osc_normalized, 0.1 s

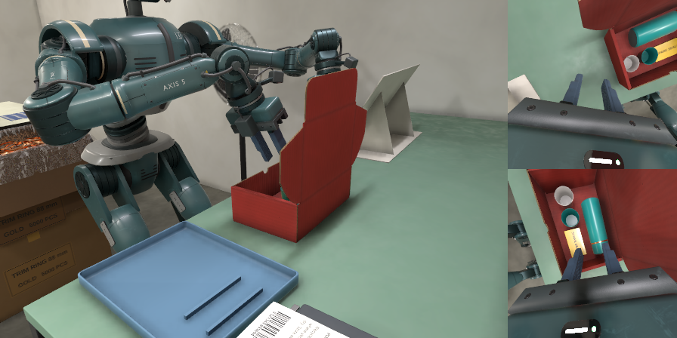R 528 -71 160, 21 38 -90, 98 -5 21, 36. L 523 221 171, 25 -14 -96, -58 -82 -3, 36. Base. Camera 934 -671 401, -57 74 -35, 80 60 -3

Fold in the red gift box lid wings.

[0.015, -0.124, 0.040, 0.103, 0.038, 0.017, 0.35, 0.013, -0.017, 0.044, 0.017, 0.011, -0.110, 0.35, 0.000, 0.000, 0.000]
